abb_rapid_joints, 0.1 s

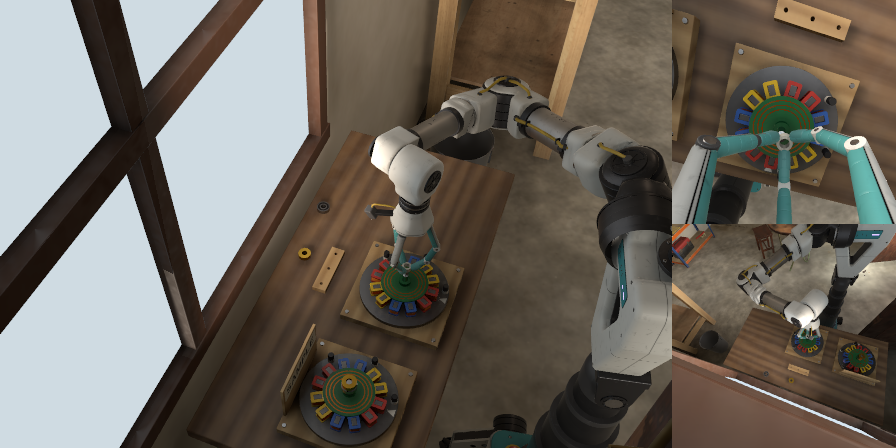R joints 64 55 -59 118 -102 104 -8, 415 -193 106, 0 0 -100, -42 -91 0, 14, tips 0 -12 199, 12 8 199, -12 7 199. Torso joints 357. Base. Camera 386 757 1386, 12 -63 -77, -98 -18 0
MoveAbsJ [63.7,54.6,-59.3,117.8,-101.7,103.6,-7.8], vmax, fine, tool0;
g_MoveTo 14.5;
Set_thumb [0.0,-12.4,198.7];
Set_index [12.0,7.6,199.2];
Set_middle [-12.3,7.4,199.1];
Set_torso [357.2];
Set_base [0.0,0.0,0.0];

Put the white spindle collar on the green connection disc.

MoveAbsJ [63.6,54.2,-59.4,117.8,-101.6,103.6,-7.4], vmax, fine, tool0;
g_MoveTo 0.0;
Set_thumb [0.0,-4.3,195.9];
Set_index [1.1,1.0,195.0];
Set_middle [-1.2,0.7,194.8];
Set_base [0.1,0.0,0.0];
